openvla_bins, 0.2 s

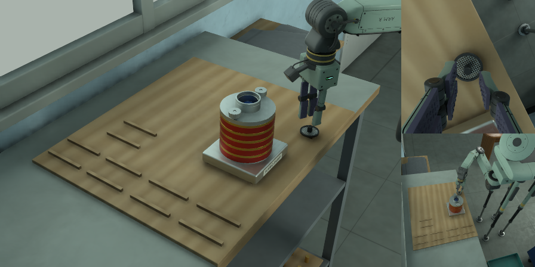R 265 -46 1269, 0 81 59, 40 54 -74, 27. Base. Camera 780, -1 -81 -59

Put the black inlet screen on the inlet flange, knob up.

127 138 135 128 128 128 58 128 128 128
